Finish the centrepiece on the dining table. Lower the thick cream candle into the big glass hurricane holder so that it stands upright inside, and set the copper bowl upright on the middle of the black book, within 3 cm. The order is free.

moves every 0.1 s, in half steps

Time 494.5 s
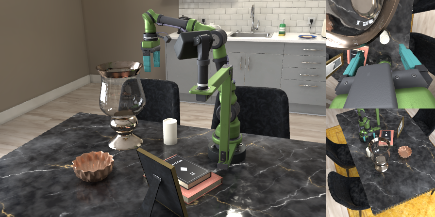C522 R484593613500600500536500593094e552555581

R500500500500500500460
R504506486500500500460
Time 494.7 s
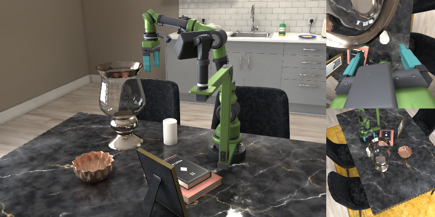C522 R484593613500600500536500593094e552555581

R509516465499500502460
R512528439500500504500
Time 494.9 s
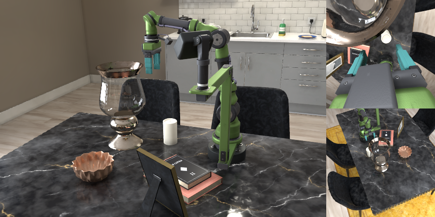C522 R485595608499600500536501593071e554555579

R514540419500502504468
R507548409498504504500
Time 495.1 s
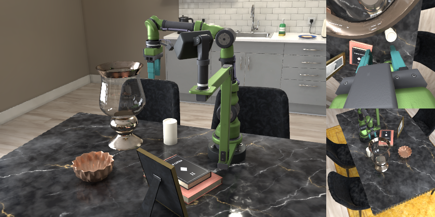C522 R486600598497600500537501593046e560554576

R497550407498504505500
R482554411498506505500
